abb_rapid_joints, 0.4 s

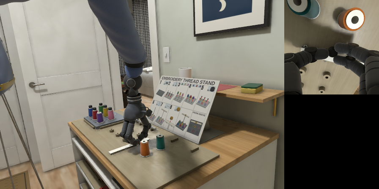R joints 91 53 -122 110 -61 -10 -55, 640 -355 41, -1 0 -100, -94 -35 1, 10, tips 0 -17 158, 15 15 160, -15 15 160. Torso joints 822. Camera 344 -1099 422, 40 89 -21, 90 -42 -8
MoveAbsJ [91.4,52.6,-122.2,110.5,-60.6,-9.6,-55.3], vmax, fine, tool0;
g_MoveTo 9.7;
Set_thumb [0.0,-17.3,157.6];
Set_index [15.2,14.9,159.7];
Set_middle [-15.2,14.8,159.7];
Set_torso [822.1];

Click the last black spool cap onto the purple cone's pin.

MoveAbsJ [96.4,48.8,-120.5,117.4,-65.6,-7.5,-51.6], vmax, fine, tool0;
g_MoveTo 0.0;
Set_thumb [0.0,-13.0,155.1];
Set_index [15.2,9.4,157.8];
Set_middle [-15.2,9.3,157.7];
